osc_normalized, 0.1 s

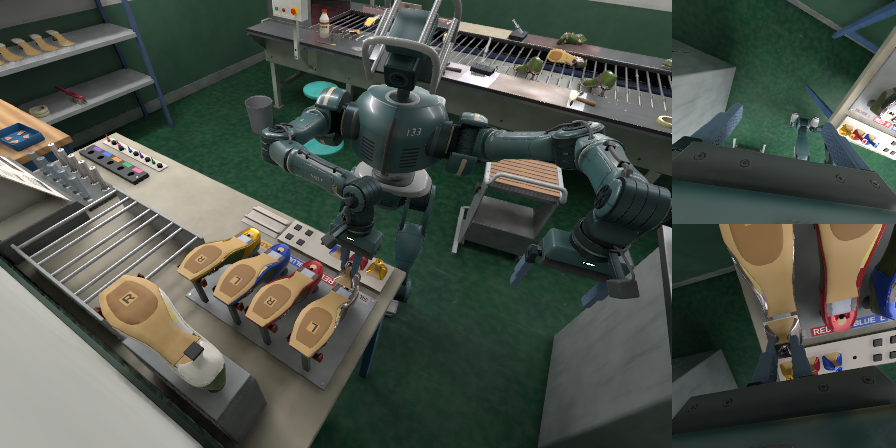R 525 15 993, 14 -2 -99, -20 -98 -1, 18. L 535 393 1127, 0 0 -100, 0 -100 0, 110. Base. Camera 970 127 1620, -65 -22 -72, -35 94 3

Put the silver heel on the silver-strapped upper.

[0.001, 0.002, -0.051, 0.000, 0.000, 0.000, 1.00, 0.000, 0.000, 0.000, 0.000, 0.000, 0.000, -1.00, 0.000, 0.000, 0.000]
